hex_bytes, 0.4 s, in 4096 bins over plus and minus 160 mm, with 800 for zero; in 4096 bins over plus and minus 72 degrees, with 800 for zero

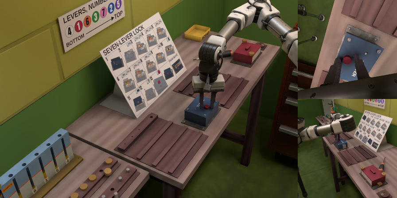R 189 826 1081, 1 100 -1, -100 1 -4, 30. Base. Camera 882, -2 59 81, 100 4 0

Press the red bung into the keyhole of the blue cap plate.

7FD7F66278087F580063D800800800
